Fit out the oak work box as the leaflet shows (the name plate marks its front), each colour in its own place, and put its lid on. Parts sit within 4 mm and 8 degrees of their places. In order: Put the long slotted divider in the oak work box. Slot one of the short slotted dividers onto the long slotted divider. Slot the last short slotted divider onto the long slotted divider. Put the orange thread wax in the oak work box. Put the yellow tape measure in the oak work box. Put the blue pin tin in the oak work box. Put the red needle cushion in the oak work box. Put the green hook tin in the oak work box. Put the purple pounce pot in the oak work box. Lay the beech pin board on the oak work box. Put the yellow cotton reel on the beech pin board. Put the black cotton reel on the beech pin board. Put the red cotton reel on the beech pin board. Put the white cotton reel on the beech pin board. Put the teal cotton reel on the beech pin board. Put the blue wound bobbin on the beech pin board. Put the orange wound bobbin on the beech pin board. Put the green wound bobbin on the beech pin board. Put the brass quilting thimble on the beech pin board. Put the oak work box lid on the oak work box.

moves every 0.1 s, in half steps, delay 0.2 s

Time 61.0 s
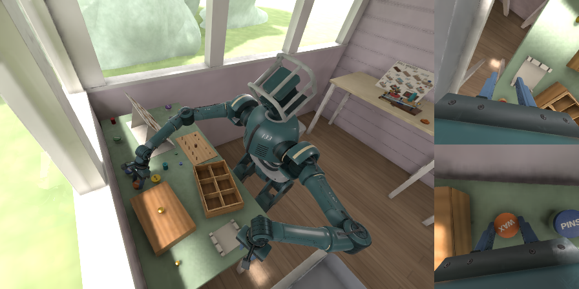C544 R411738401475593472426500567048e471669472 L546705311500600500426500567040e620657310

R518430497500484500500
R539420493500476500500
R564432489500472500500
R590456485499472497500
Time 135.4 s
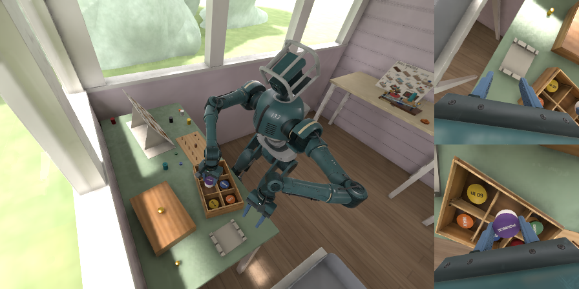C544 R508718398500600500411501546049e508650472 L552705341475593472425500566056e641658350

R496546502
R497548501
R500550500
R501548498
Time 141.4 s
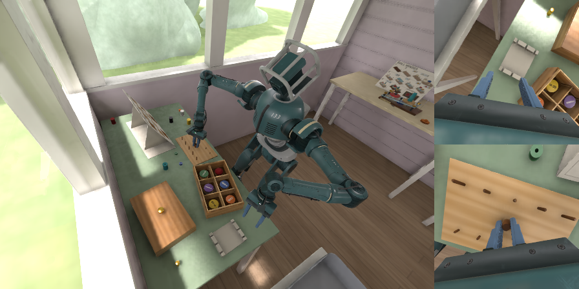C544 R484738481491598482411500545017e496654560 L552705341475593472425500566056e641658350

R503434490500504500500
R510418480500506500500
R518422457500508500500
R526438437500508500500
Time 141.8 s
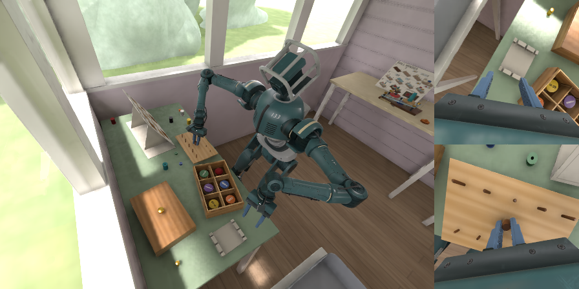C544 R484730481490598482412500547017e497652562 L552705341475593472425500566056e641658350

R531460421500508500500e473468421
R535482414500508500500e473472409
R538494409500508500500e476480404
R540496410498508499500e483488399
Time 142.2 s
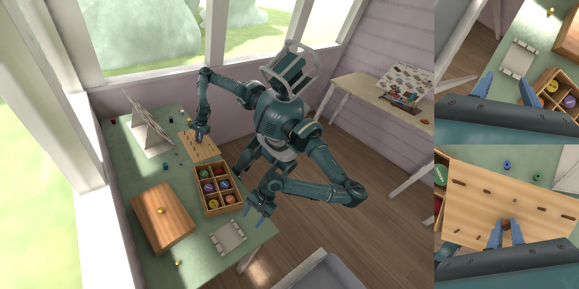C544 R489716468489598483415500552017e493645551 L552705341475593472425500566056e641658350

R540498410497506501500e491492399
R538498409499506502500
R537498410500506500500
R539498411498506499500
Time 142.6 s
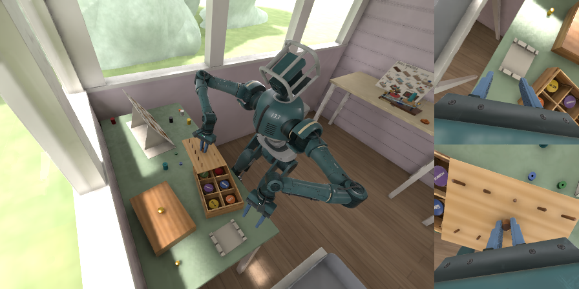C544 R498715448488598483418500557017e489642528 L552705341475593472425500566056e641658350

R539498411499508502500
R539498411499508502500
R538498409498506499500e530500411
R537498410498506499500
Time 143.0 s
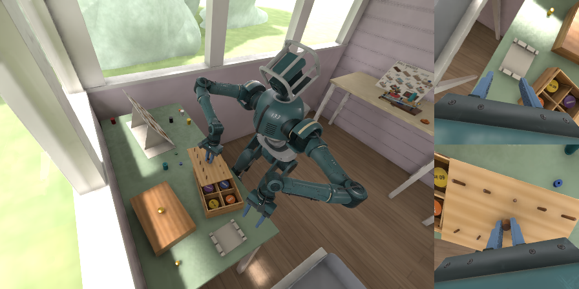C544 R508716425487598484422499563017e493642501 L552705341475593472425500566056e641658350

R534498420499506502500
R530498434499504502500
R521498454
R512498472498502499500
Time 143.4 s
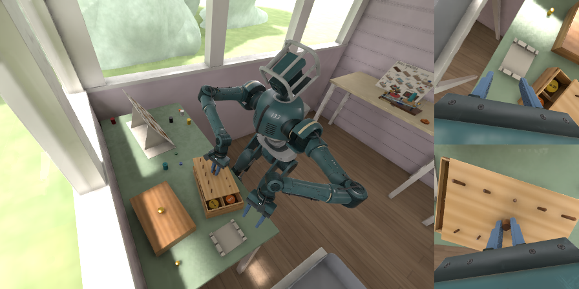C544 R516716407486598485425500566017e501644483 L552705341475593472425500566056e641658350

R505498487
hold
hold
hold
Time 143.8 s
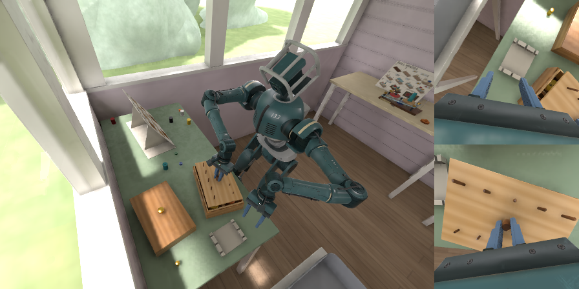C544 R519716401487598485426500567017e503645480 L552705341475593472425500566056e641658350

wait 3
R499510502
R499522502500498500500
R500524500
R500520500
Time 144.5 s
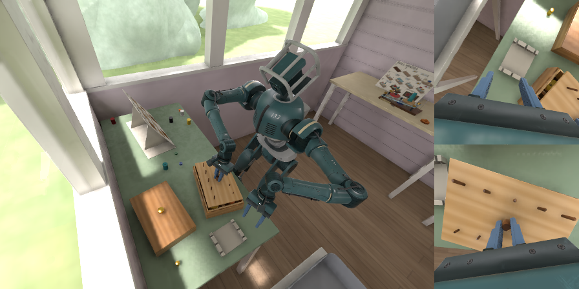C544 R519716401487598484426500567017e503645480 L552705341475593472425500566056e641658350

R500520500
R500520500
R500516500
R500512500
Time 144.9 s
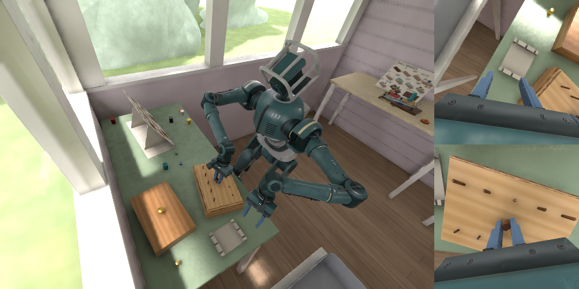C544 R518722402487598484425500566017e503648479 L552705341475593472425500566056e641658350

R500508500
hold
hold
R500498500
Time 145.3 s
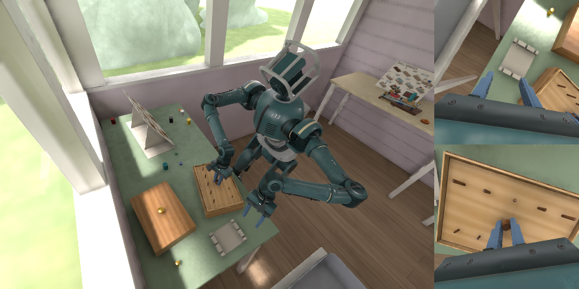C544 R518725401487598484425500566017e503650479 L552705341475593472425500566056e641658350

hold
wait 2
R500500500500500500510
R500500500500500500507
hold
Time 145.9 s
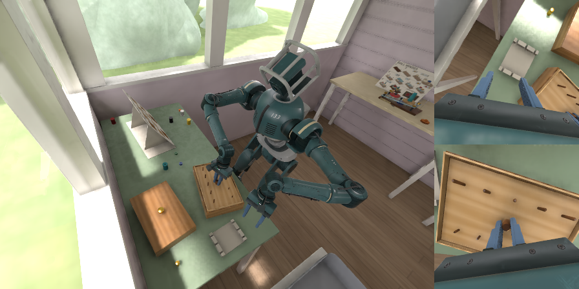C544 R518725401487598484425500566019e503650479 L552705341475593472425500566056e641658350

hold
R500494500
R500476500
R501460503500500500520
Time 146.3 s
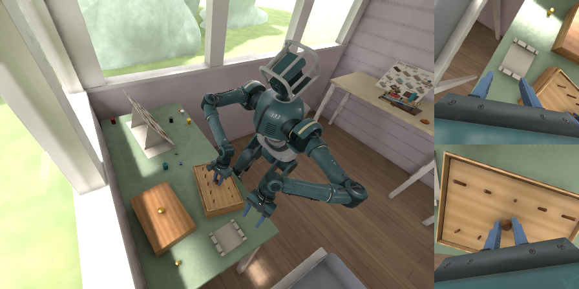C544 R518724401487598484425500566024e503650479 L552705341475593472425500566056e641658350

R499456506
R493464519
R483478548
R472490574
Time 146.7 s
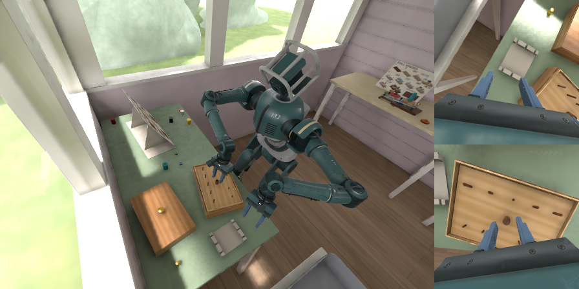C544 R518716403487598484425500566044e502646480 L552705341475593472425500566056e641658350

R465498589
R463504597
R464508600
R464508600e477492596
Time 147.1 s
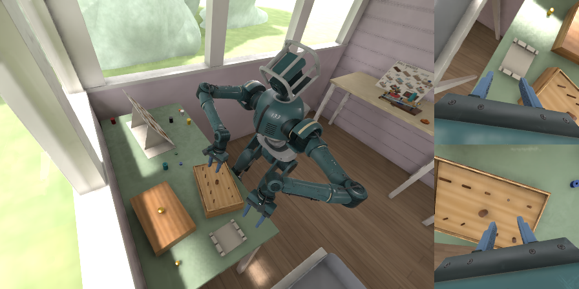C544 R511715422487598484425501566044e493642500 L552705341475593472425500566056e641658350

R464508600
R464508600
R464508600
R464506600502502501500
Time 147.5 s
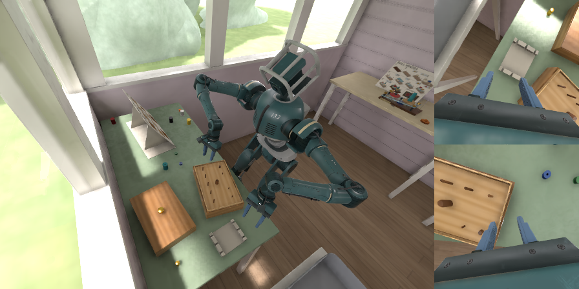C544 R503716444487598484425501566044e489642523 L552705341475593472425500566056e641658350

R464508600e514504609
R464508600
R464508600
R464508600
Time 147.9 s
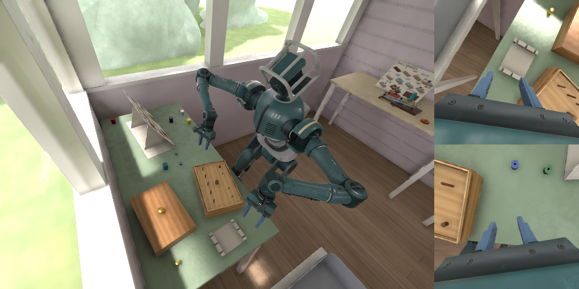C544 R495718464486598484426500567044e491643541 L552705341475593472425500566056e641658350

R464506600
R464508600
R464508600
R463508597
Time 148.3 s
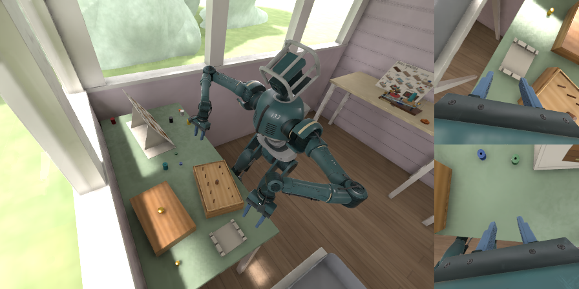C544 R486719489486598484426500567044e503650571 L552705341475593472425500566056e641658350

R463506597501500498500
R464506600
R464508600
R464508600
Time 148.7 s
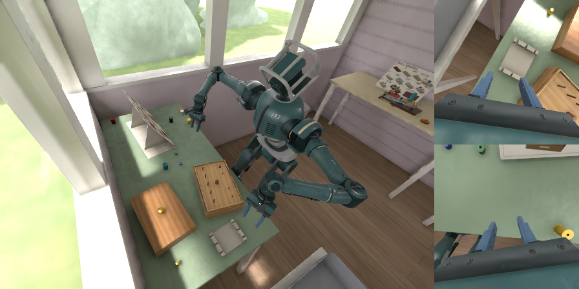C544 R479720508486598484426500567044e514656583 L552705341475593472425500566056e641658350

R464508600e559526533
R466508596e548528524
R468506585
R474506571500502500500
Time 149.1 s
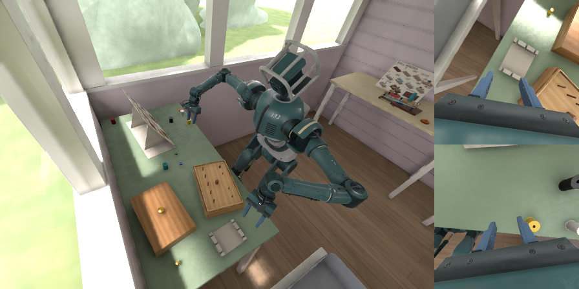C544 R470722533486598484426500567044e531664594 L552705341475593472425500566056e641658350

R482504550
R490502529
R496500511
hold
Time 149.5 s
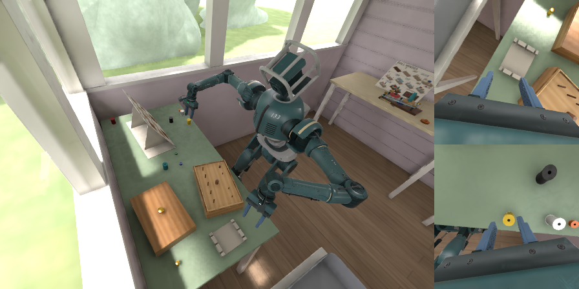C544 R465723544486598484426501568044e535665596 L552705341475593472425500566056e641658350

hold
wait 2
R499518497
R500538496
R499544497
